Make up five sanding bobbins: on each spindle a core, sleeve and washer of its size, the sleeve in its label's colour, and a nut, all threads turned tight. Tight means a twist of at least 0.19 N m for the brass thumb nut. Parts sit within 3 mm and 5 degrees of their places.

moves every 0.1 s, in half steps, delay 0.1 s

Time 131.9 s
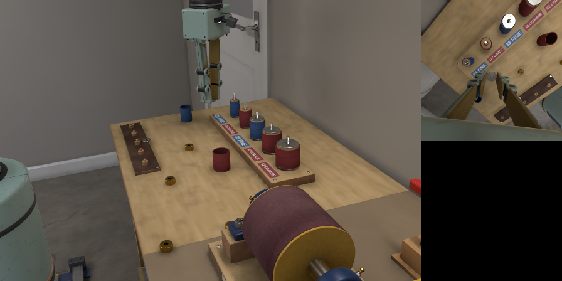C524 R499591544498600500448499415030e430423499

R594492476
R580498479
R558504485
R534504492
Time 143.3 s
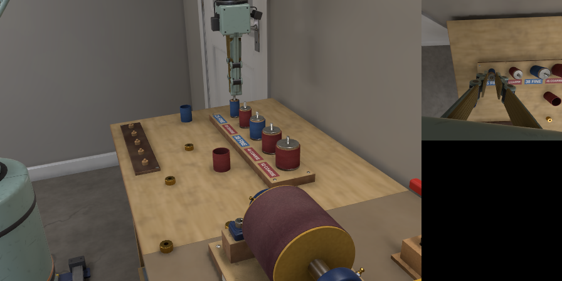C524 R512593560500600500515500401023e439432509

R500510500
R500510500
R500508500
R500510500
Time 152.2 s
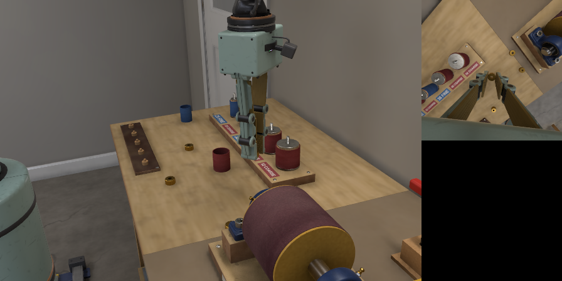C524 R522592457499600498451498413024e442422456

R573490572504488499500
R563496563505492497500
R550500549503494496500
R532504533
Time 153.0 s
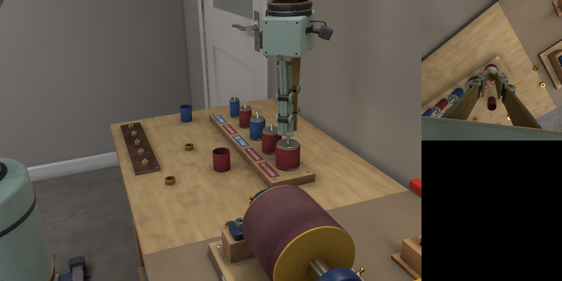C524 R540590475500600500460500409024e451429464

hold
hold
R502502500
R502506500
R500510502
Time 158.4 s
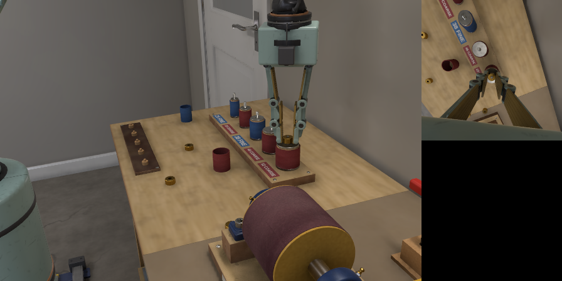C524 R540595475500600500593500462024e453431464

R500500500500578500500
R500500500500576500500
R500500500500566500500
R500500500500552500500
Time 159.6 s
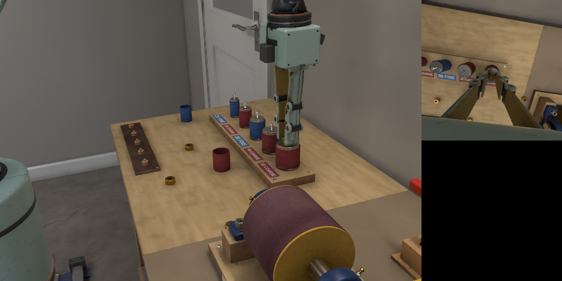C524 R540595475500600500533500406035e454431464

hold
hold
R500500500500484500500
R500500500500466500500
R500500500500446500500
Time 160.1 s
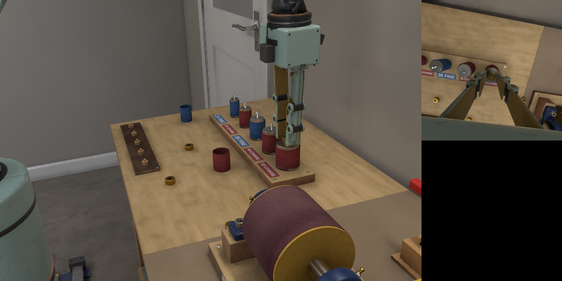C524 R540595475500600500541500409035e454431464

R500500500500430500500
R500500500500424500500
R500500500500422500500
R500500500500422500500
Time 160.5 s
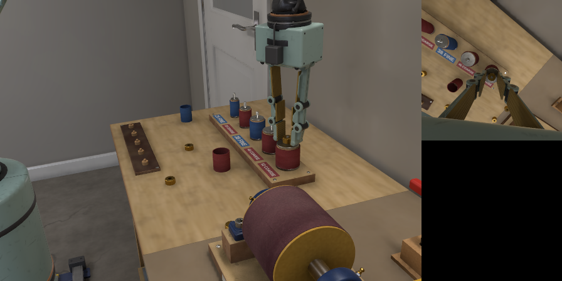C524 R540595475500600500581500442035e453431464

R500500500500422500500
R500500500500422500500
R500500500500424500500
R500500500500424500500
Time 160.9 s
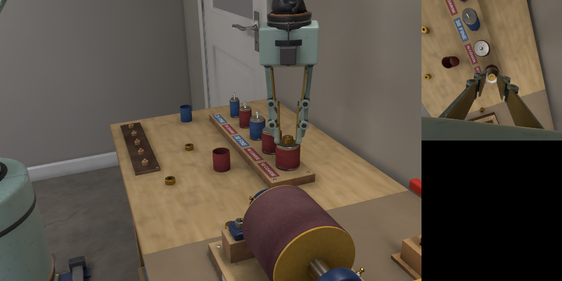C524 R540595475500600500600500498035e453431464

R500500500500422500500
R500500500500422500500
R500500500500422500500
R500500500500422500500
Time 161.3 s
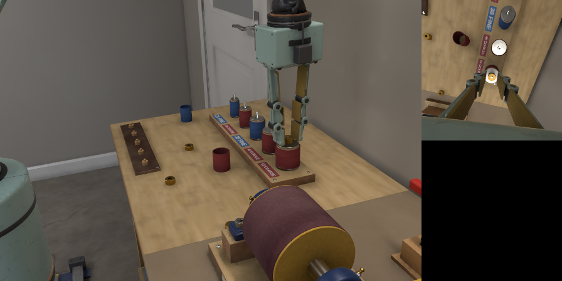C524 R540595475500600500583500555035e453431464

R500500500500424500500
R500500500500424500500
R500500500500422500500
R500500500500422500500
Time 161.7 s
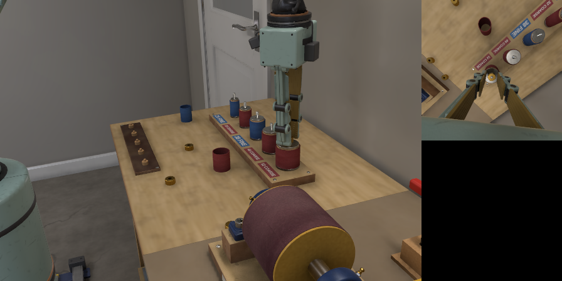C524 R540595475500600500538500593035e453431464

R500500500500422500500
R500500500500420500500
R500500500500420500500
R500500500500422500500
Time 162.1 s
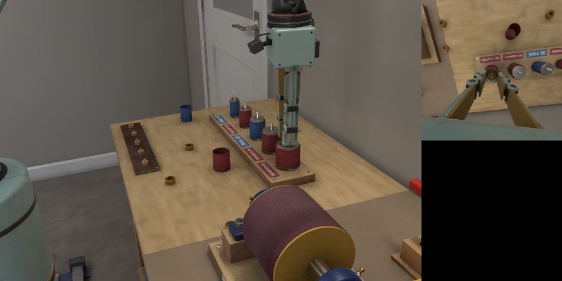C524 R540595475500600500478500598035e454431464

R500500500500422500500
R500500500500422500500
R500500500500422500500
R500500500500420500500
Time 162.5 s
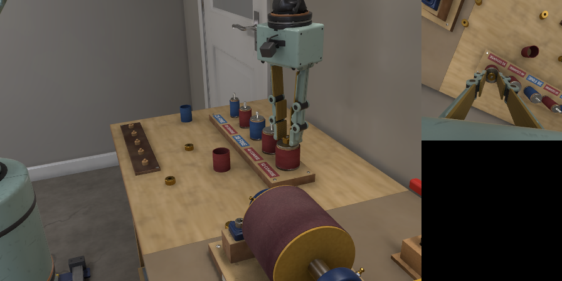C524 R540595475500600500426500568035e454431464

R500500500500420500500
R500500500500422500500
R500500500500422500500
R500502500500420498500
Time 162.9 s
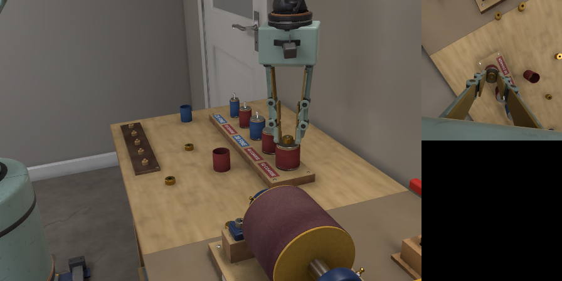C524 R540595475499600500401499513035e454431464

R500502500500418498500
R500500500500418500500
R500498500500418500500
R500500500500418500500
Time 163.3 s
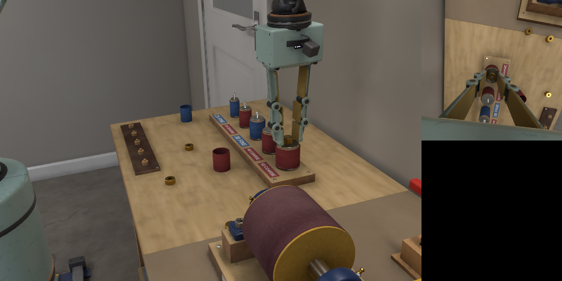C524 R540595475500600500412500452035e454431464

R500500500500420500500
R500500500500422500500
R500500500500430500500
R500500500500442500500
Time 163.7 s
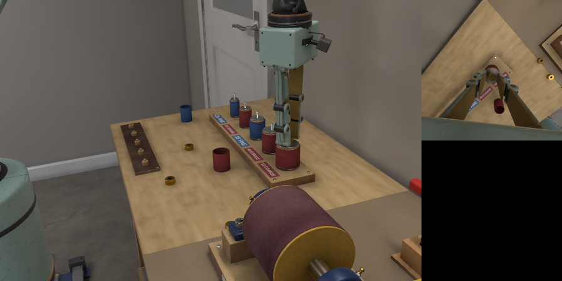C524 R540595475500600500456500410035e454431464

R500500500500452500500
R500500500500460500500
R500500500500474500500
R500500500500490500500
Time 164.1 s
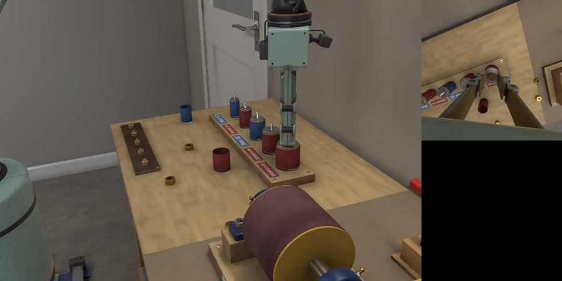C524 R540595475500600500489500401035e454431464

hold
hold
R500500500500500500481
hold
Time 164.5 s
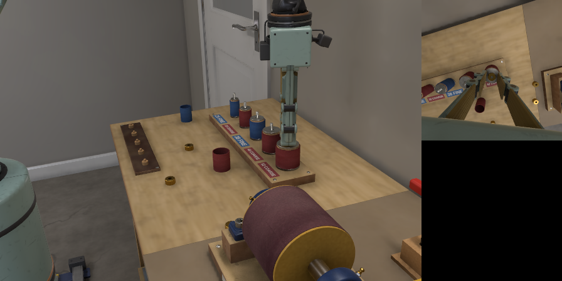C524 R540595475500600500492500400034e454431464

hold
hold
R500500500500506500500
R500500500500522500500
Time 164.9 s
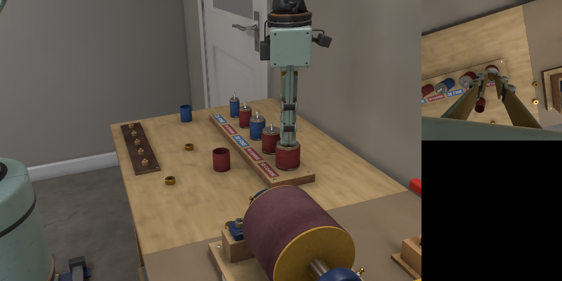C524 R540595475500600500490500401024e454431464

R500500500500540500500
R500500500500558500500
R500500500500572500500
R500500500500578500500
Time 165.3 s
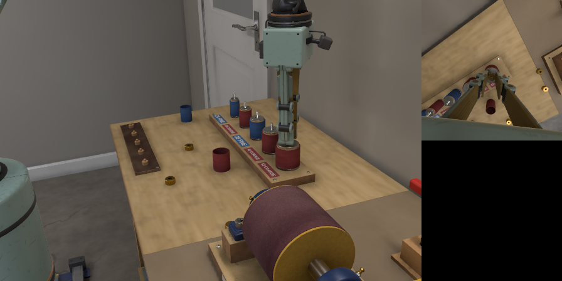C524 R540595475500600500450500413024e454431464

R500500500500580500500
R500500500500582500500
R500500500500582500500
R500500500500582500500
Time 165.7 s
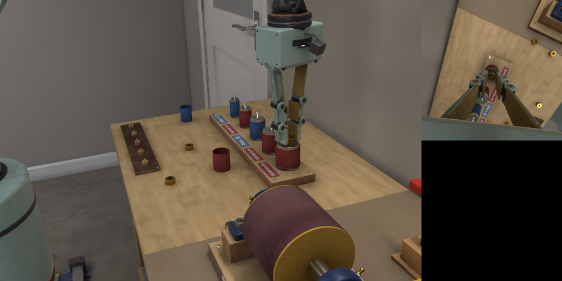C524 R540595475500600500409500459024e454431464

R500500500500580500500
R500500500500580500500
R500500500500580500500
R500500500500578500500
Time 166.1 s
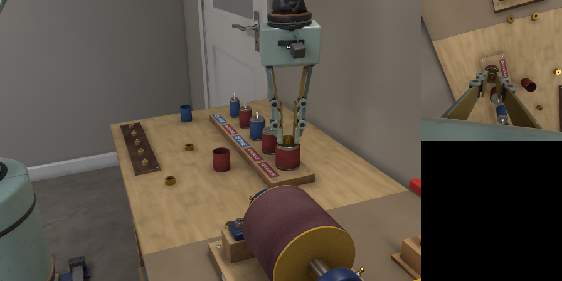C524 R540595475500600500402500520024e454431464

R500500500500580500500
R500500500500580500500
R500500500500578500500
R500500500500578500500
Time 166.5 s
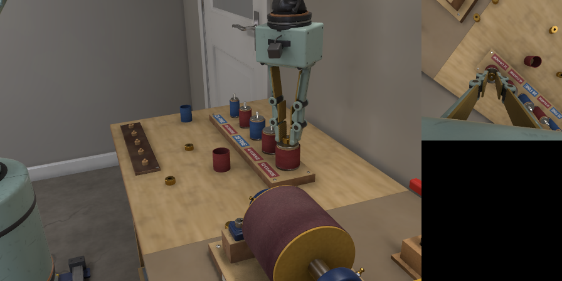C524 R540595475500600500431500573024e454431464

R500500500500578500500
R500500500500578500500
R500500500500576500500
R500500500500578500500
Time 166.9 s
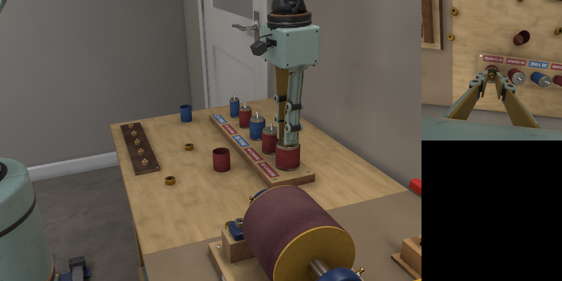C524 R540595475500600500484500599024e454431464

R500500500500578500500
R500500500500578500500
R500500500500576500500
R500500500500576500500
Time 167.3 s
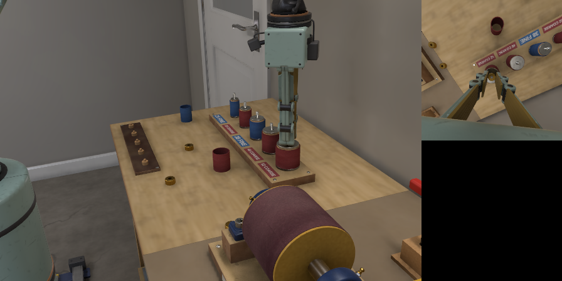C524 R540595475500600500543500590024e454431464

R500500500500578500500
R500500500500578500500
R500500500500578500500
R500500500500578500500
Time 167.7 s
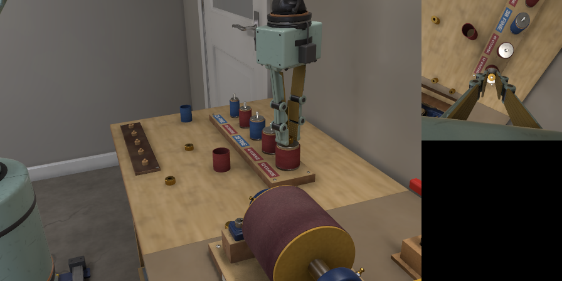C524 R540595475500600500586500550024e454431464

R500500500500578500500
R500500500500578500500
R500500500500578500500
R500500500500578500500
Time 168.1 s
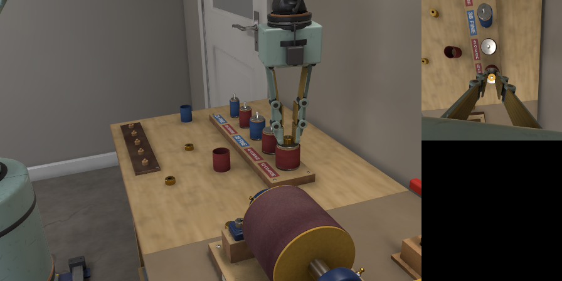C524 R540595475500600500600500492024e454431464

R500500500500576500500
R500500500500576500500
R500500500500578500500
R500500500500578500500
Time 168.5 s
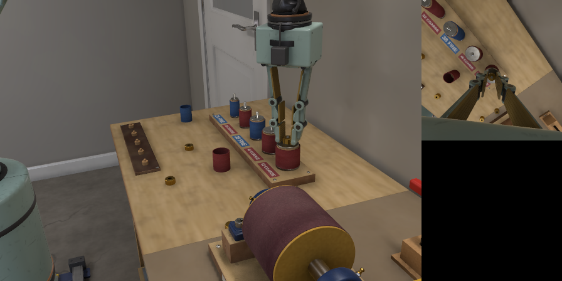C524 R540595475500600500578500438024e454431464

R500500500500568500500
R500500500500556500500
R500500500500546500500
R500500500500538500500
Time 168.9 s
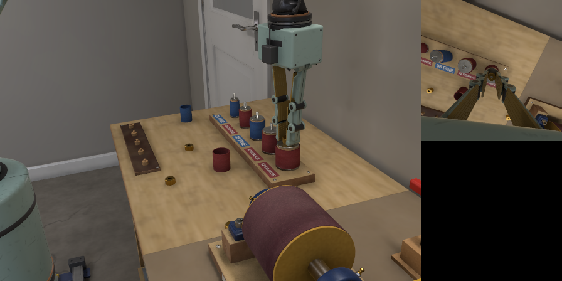C524 R540595475500600500543500410024e454431464

R500500500500524500500
hold
hold
R500500500500500500511
hold
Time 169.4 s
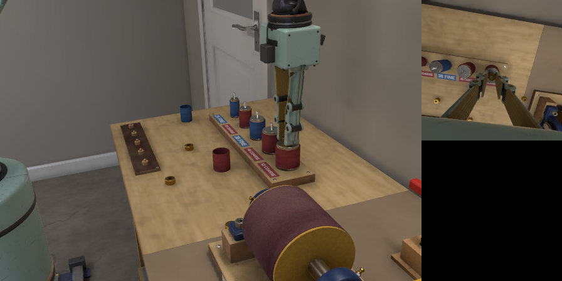C524 R540595475500600500533500405024e454431464

hold
hold
R500500500500498500500
R500500500500484500500
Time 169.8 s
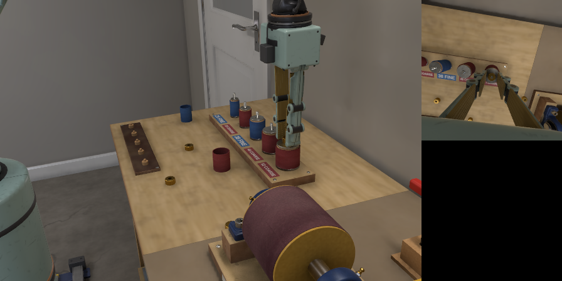C524 R540595475500600500533500406035e454431464

R500500500500466500500
R500500500500446500500
R500500500500430500500
R500500500500424500500
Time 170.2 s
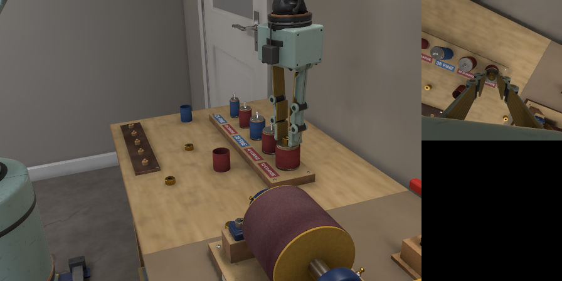C524 R540595475500600500567500425035e454431464

R500500500500422500500
R500500500500422500500
R500500500500424500500
R500500500500424500500
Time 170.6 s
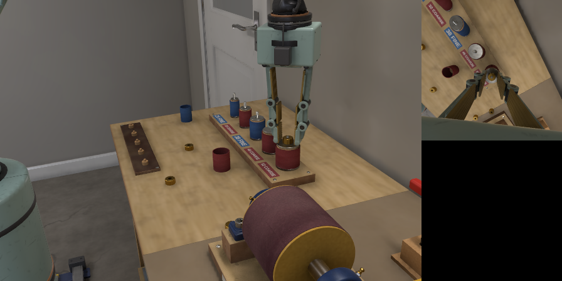C524 R540595475500600500597500476035e454431464

R500500500500422500500
R500500500500422500500
R500500500500422500500
R500500500500422500500
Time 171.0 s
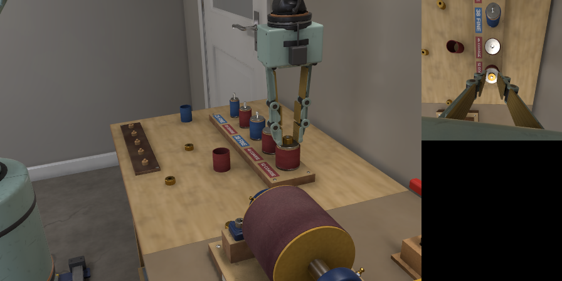C524 R540595475500600500594500535035e454431464

R500500500500424500500
R500500500500424500500
R500500500500422500500
R500500500500422500500
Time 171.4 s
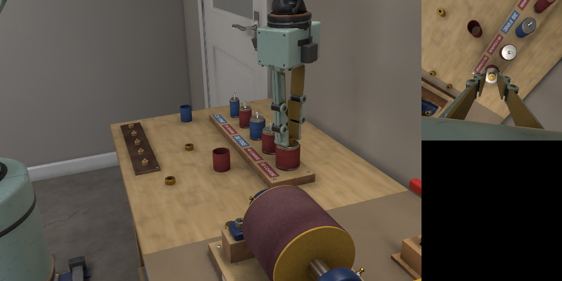C524 R540595475500600500558500582035e454431464

R500500500500422500500
R500500500500422500500
R500500500500422500500
R500500500500420500500
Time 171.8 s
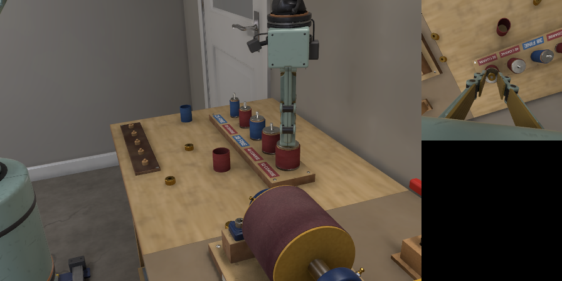C524 R540595475500600500501500600035e454431464

R500500500500420500500
R500500500500422500500
R500500500500424500500
R500500500500424500500
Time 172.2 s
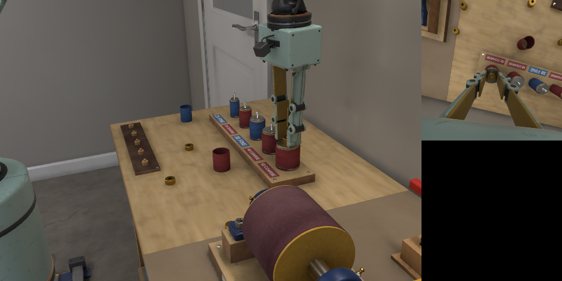C524 R540595475500600500444500583035e454431464

R500500500500422500500
R500500500500420500500
R500500500500420500500
R500500500500420500500
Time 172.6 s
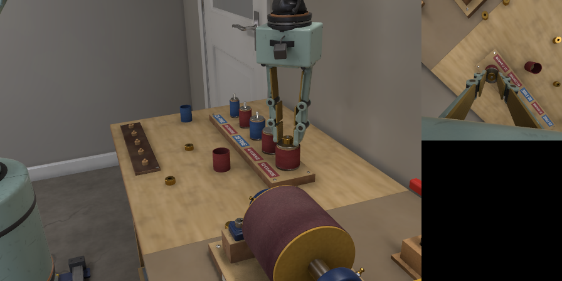C524 R540595475500600500406500535035e454431464

R500500500500420500500
R500500500500420500500
R500500500500420500500
R500500500500420500500
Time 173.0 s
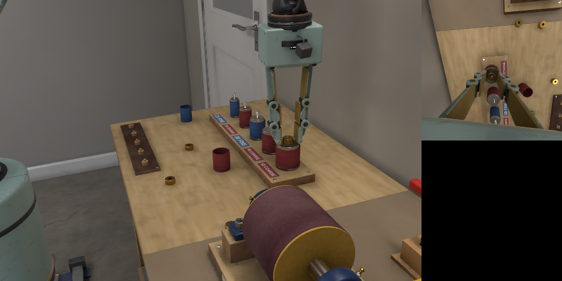C524 R540595475500600500403500474035e454431464

R500500500500418500500
R500500500500418500500
R500500500500420500500
R500500500500422500500
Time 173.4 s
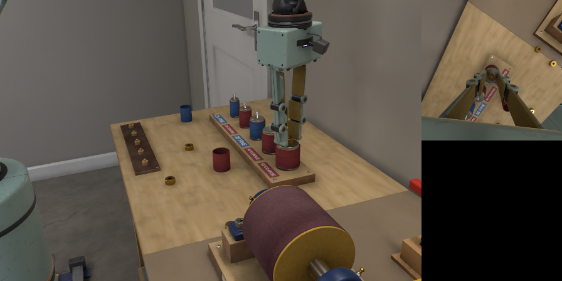C524 R540595475500600500437500422035e454431464

R500500500500430500500
R500500500500442500500
R500500500500452500500
R500500500500460500500
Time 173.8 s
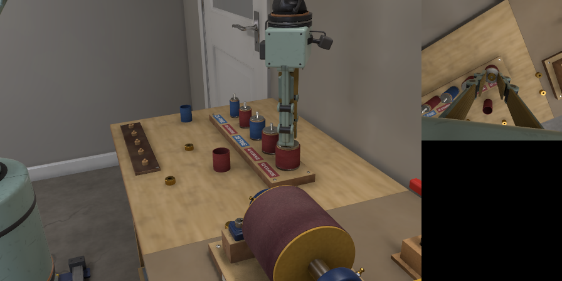C524 R540595475500600500479500402035e454431464

R500500500500474500500
hold
hold
R500500500500500500481
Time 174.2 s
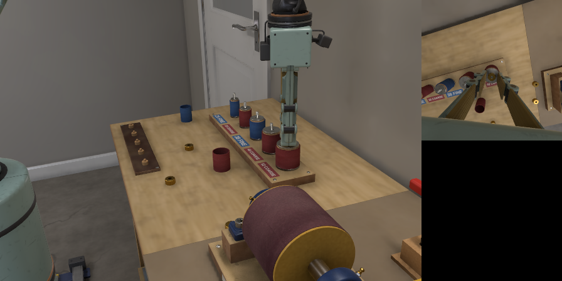C524 R540595475500600500491500400035e454431464

hold
hold
hold
hold
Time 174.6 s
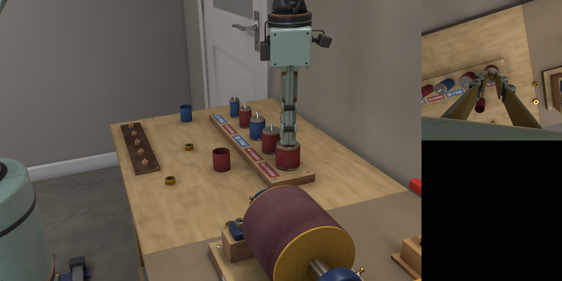C524 R540595475500600500491500400024e454431464

R500500500500512500500
R500500500500530500500
R500500500500550500500
R500500500500568500500
